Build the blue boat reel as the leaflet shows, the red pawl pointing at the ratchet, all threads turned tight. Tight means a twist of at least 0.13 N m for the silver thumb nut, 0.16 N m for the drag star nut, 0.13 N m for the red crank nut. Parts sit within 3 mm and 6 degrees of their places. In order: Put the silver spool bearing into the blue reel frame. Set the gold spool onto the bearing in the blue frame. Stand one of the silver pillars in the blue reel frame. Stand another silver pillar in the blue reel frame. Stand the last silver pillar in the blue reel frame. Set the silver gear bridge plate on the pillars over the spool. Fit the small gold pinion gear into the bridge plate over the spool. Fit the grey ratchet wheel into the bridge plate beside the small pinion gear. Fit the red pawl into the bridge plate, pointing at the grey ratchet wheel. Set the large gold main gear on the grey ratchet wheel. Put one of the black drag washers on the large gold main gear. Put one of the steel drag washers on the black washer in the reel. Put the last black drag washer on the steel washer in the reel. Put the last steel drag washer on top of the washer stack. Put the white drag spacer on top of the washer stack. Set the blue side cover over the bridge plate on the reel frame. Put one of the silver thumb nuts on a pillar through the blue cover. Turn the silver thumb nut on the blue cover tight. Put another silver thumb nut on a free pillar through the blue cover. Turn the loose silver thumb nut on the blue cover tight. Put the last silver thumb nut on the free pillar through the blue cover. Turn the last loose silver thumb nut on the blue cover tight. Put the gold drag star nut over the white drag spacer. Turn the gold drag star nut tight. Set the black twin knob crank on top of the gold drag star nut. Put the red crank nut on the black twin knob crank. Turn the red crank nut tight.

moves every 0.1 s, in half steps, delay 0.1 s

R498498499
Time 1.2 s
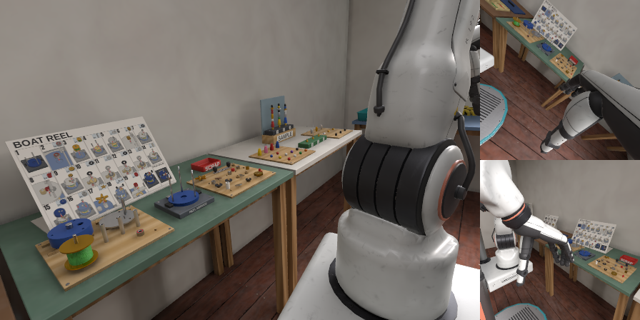C517 R628529421499600500416499555136t521485675i530648677m506649678r482650673l460647646e576451348

B503497498
B510489494
B519478488
B527468482
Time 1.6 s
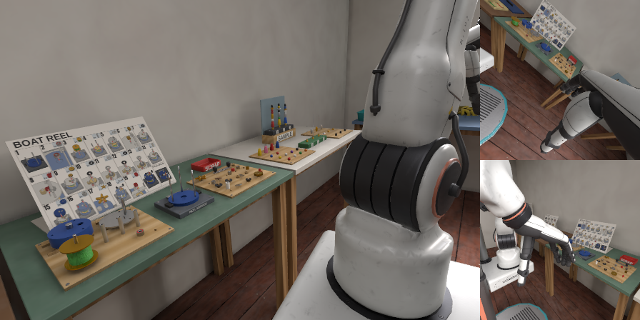C517 R629528425499600500418499557136t521484675i530648677m506649678r482650673l460647646e576451354

B534460478
B538455476
B538454475
B537456475
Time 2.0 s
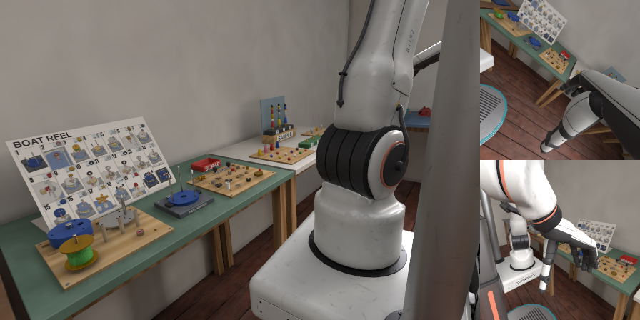C517 R634529445499600500422499562136t521484675i530648677m506649678r482650673l460647646e575451377

B535459477
B530465481
B523473485
B513485491
